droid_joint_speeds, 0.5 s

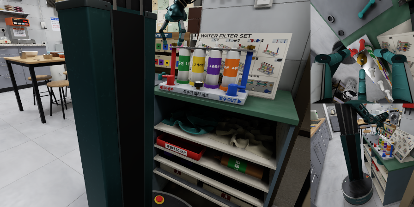R joints -112 36 62 40 -101 90, -169 423 975, 0 0 -100, 87 49 0, 68, tips 0 -43 152, 36 21 153, -37 21 152. Torso joints 824. Base. Camera 241 -335 983, -53 78 -35, 82 57 2

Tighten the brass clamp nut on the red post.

[0.01, -0.20, 0.37, -0.10, 0.31, 0.65, 0.50, 0.000, 0.000, 0.000, 0.000, 0.000, 0.000, 0.003, -0.001, 0.000, 0.000, 0.000, 0.000, 0.000]
